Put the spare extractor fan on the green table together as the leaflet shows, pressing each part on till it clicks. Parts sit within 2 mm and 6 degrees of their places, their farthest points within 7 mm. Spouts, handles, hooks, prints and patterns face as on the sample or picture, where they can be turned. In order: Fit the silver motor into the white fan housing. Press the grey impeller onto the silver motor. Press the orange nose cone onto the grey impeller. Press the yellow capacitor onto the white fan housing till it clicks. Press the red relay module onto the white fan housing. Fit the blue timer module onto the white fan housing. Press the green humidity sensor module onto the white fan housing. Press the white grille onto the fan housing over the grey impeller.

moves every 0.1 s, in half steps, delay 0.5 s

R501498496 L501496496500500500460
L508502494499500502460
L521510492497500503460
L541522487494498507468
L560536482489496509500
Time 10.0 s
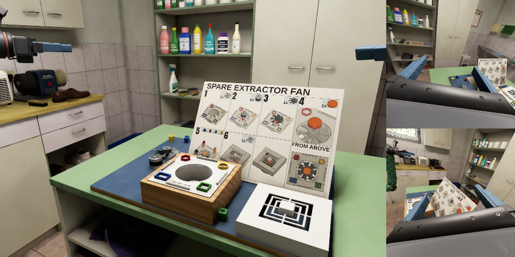C518 R577497368446507584576463553110e612606268 L403498450575507565565504424110e321612403

L571548477483496514500
L578556475480494519500
L580560476477494522500
L578560475475494522500
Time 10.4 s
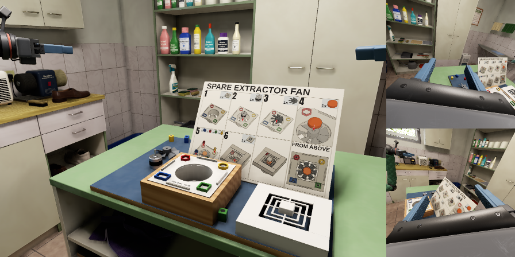C518 R577497368446507584576463553110e612606268 L406501449575510565565504424060e320611403

L567552478477494520500
L547536483483496516500
L536528486486498512500
L533526487486498512500e466390496
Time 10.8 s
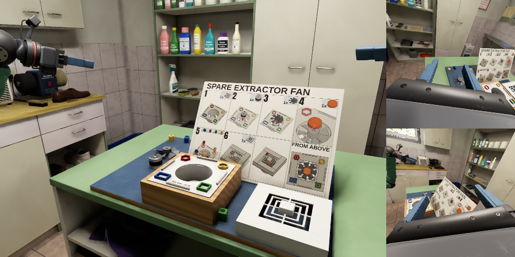C518 R578497368446507584576463553110e612606268 L422512445570527566568502427059e315603403

L529526488486498511500e479408500
L522520490489498509500e511464518
L521520492491498508500e547520539
L521518492492498506500e562540545
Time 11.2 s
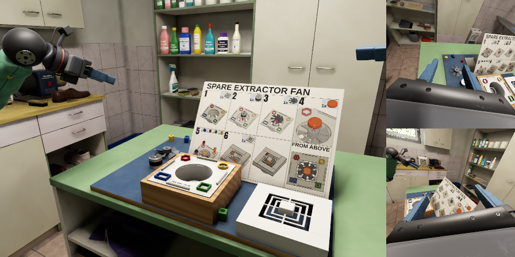C518 R578497368446507584576463553110e612606268 L436523442562546563571501430059e306581405

L522518490491498508500e562536545
R499496496 L522516488491498508500
L534528483486498511500
L552550478480496519500
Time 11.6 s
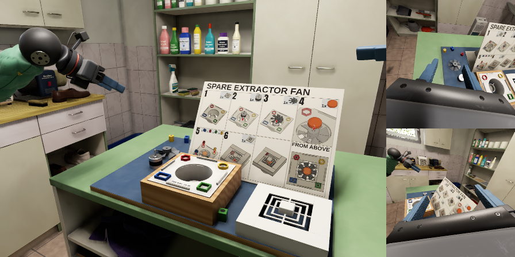C518 R578497368446507584576463553110e612606268 L442529440557557560572500431059e303564406

L565566478477494522500e622534566
L568572476477492522500e595504551
L559574478477494520500e555472533
L546570478480496517500e543480523
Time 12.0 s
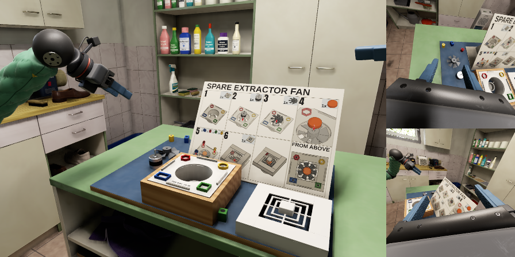C518 R577497369446507584576463553110e612606269 L447534439552564556574499432059e314570414

L534566483486496512500e535500517
L524558488489498507500e519500508
L512544493494498505500e506496502
L503526497
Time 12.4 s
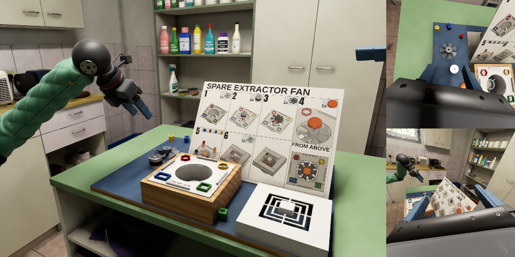C518 R578497369446507584576463553110e612606269 L461550434538581545577500436059e335575427

L499514498
L499504498
hold
hold
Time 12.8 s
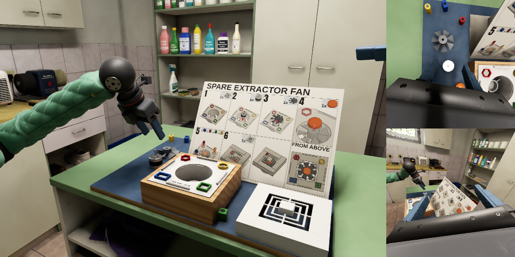C518 R578497368446507584576463553110e613605269 L468564432530588538579500438059e341571430

hold
hold
L499494496
L499492496
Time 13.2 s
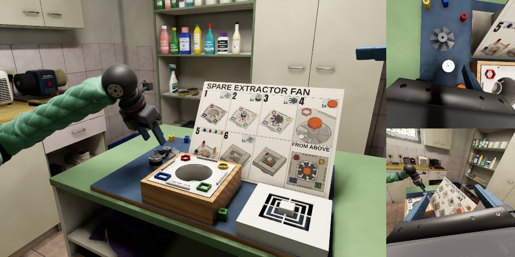C518 R578497368446507584576463553110e612605268 L468567432529588538579500438059e340571430

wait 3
L501510498
L500526500
L500540500
L498548499498500499500
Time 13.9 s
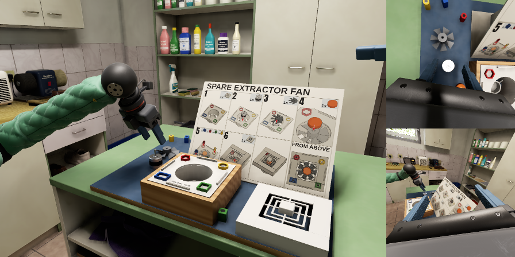C518 R578497368446507584576463553110e612605268 L468567431529588538579500438059e340571430

L498546499
L498536499
L501522498
L501516498
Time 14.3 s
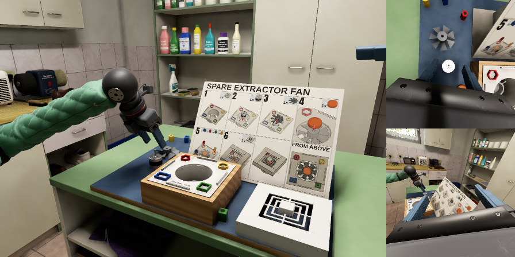C518 R578497368446507584576463553110e612605268 L468571432529588538579500438059e339572429

L501506498
hold
hold
L501496496500500500460
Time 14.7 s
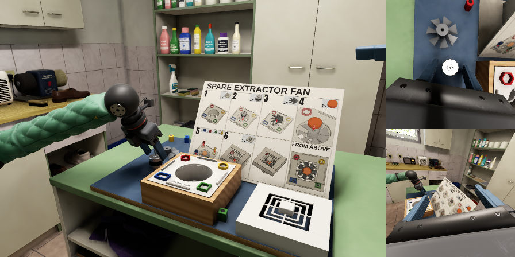C518 R577497368446507584576463553110e612605268 L468581432529588537579499438059e335575427

L501496496500500500460
L499496498500500500460
L499498498500500500460
L499498498502500501490
L501498498502500501490
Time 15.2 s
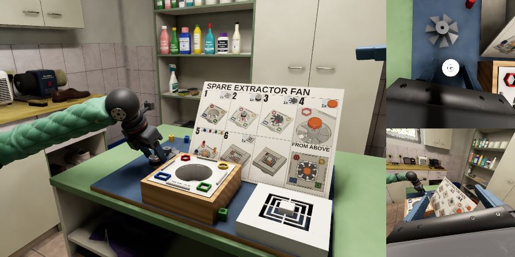C518 R578497368446507584576463553110e612605268 L468582432529588537579500438059e335576426

L501498498499500502490
hold
hold
hold
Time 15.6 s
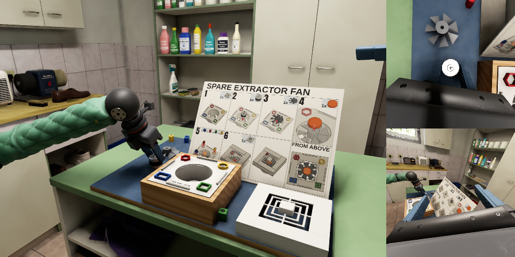C518 R578497368446507584576463553110e612605268 L468582432529588537579499438040e335576426

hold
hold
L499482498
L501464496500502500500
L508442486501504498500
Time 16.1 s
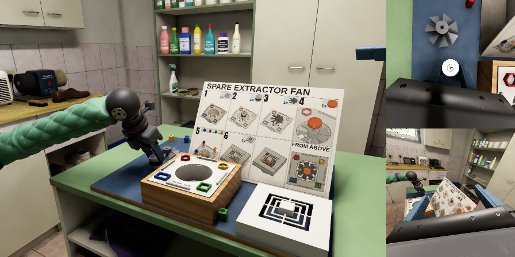C518 R578497368446507584576463553110e612605268 L468582432529588537579500438040e335576426

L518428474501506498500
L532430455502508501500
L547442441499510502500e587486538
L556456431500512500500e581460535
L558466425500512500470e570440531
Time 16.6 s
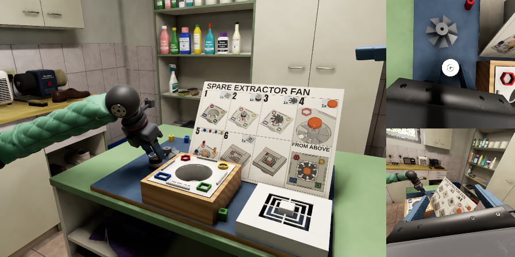C518 R578497368446507584576463553110e612605268 L468579432529589536578500438040e336575427

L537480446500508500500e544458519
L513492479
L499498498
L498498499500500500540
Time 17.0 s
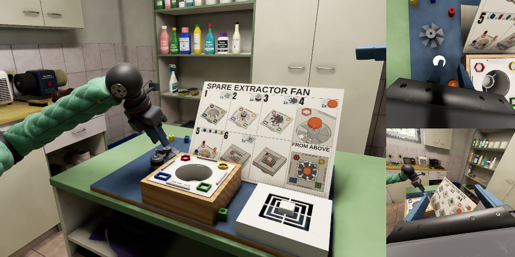C518 R578497368446507584576463553110e612605268 L475565423531588535574500433030e349572434

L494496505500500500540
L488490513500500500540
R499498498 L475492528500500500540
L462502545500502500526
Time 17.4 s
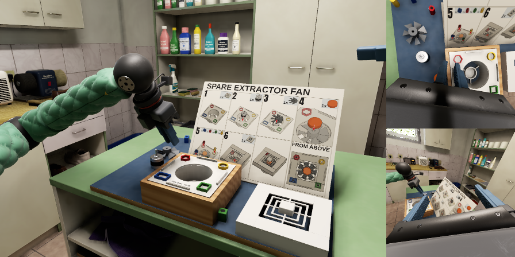C518 R578497368446507584576463553110e612605269 L484561413533588533571501429006e359562438

L454512555
L454520555501502498500
L463526547501502498500
L473528534500502500500
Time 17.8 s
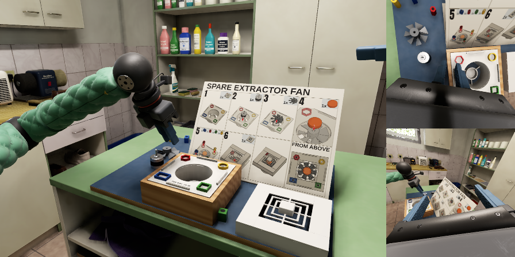C518 R578497368446507584576463553110e613605269 L482561414533588533570500429032e357562438

L484524518
L494520507
L498510499
L499504496
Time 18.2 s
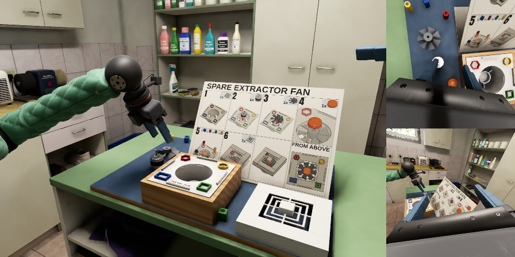C518 R578497368446507584576463553110e612606268 L473563426534588533569500428058e342563432

hold
hold
L501498498
L500508500
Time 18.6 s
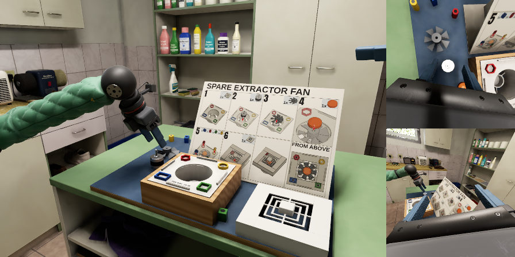C518 R578497368446507584576463553110e612606268 L469569431534588532569500427058e334565428

L500518500
L500530500
L502536501
L501534498
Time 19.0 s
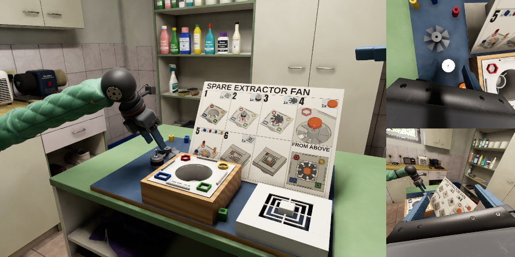C518 R577497368446507584576463553110e612606269 L469570431534588532569500427058e334565428

L501526498e494506498
L499518498
L499512498
hold
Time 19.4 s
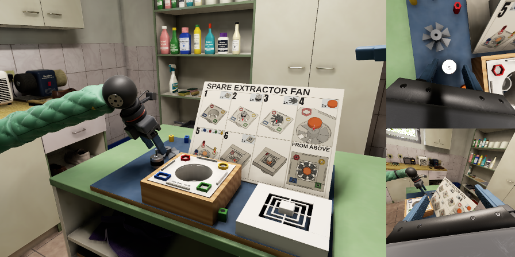C518 R577497368446507584576463553110e612606269 L469576432534588532569500427058e332566427

hold
hold
L501498498500500500460
L501498498500500500460
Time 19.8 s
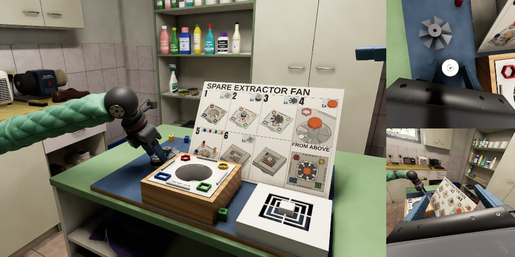C518 R577497368446507584576463553110e613606269 L469582432534588532569500427058e330567426

L501496498500500500460
L501496498500500500460
hold
hold
hold
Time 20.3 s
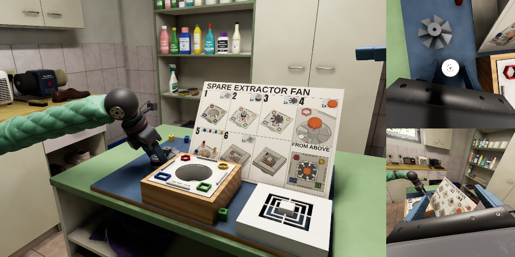C518 R578497368446507584576463553110e613606269 L470583432534588532569500427047e330568426

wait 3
L499482496
L502464494
L508444486500504500500
L516430474500506500500
L532428455501508498500
L545436438502510499500
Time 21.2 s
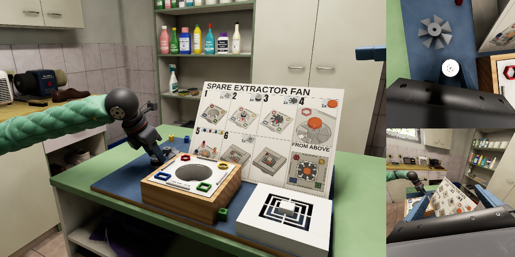C518 R577497368446507584576463553110e613606269 L470583432534589532569500427040e330568426

L555452429502512501500
L558464423500514500500
L559476422498512499500e597498531
L558486419500512500500e598498527
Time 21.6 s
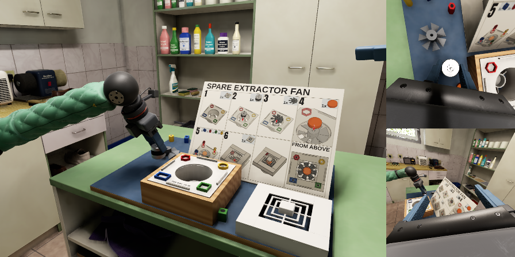C518 R577497368446507584576463553110e613606269 L472571428535588531567500425040e335566428

L554496424500510500500e594506522
L549502433500508500500e585510517
L539510445500506500500
L527518460500504500500
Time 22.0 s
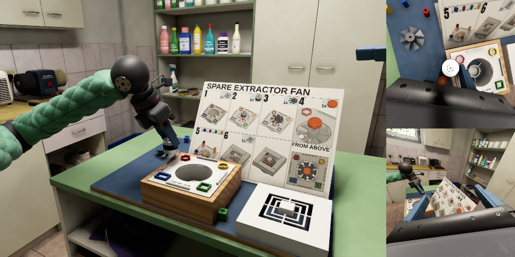C518 R578497368446507584576463553110e613606269 L484562413538588528559500419040e354564436

L513526479
L502534492
L496536499
L496534501
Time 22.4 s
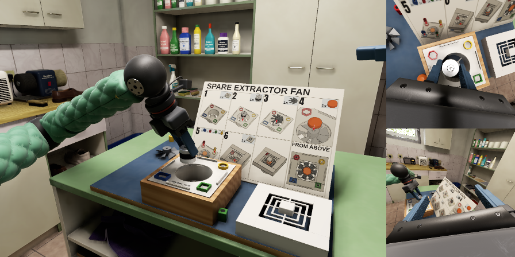C518 R578497368446507584576463553110e612605269 L495562399539589525554500416040e374564441

L498526499
L499516498
L499506498
hold
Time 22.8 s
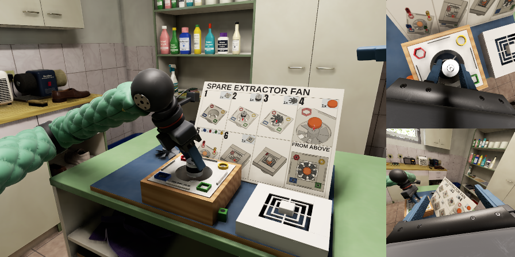C518 R578497368446507584576463553110e613605269 L499569394539589524553500415040e380567442

hold
L496496499
hold
L496496499501502498500
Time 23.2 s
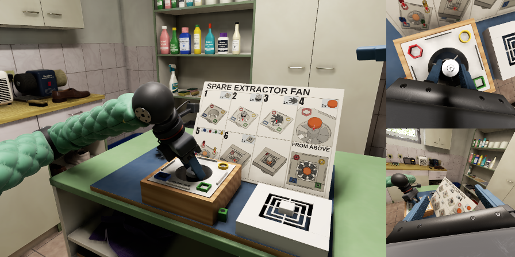C518 R578497368446507584576463553110e613605268 L499575394539589524553500415040e378571441

L496498501
L495498503
L496500501
L498504499
L499506498
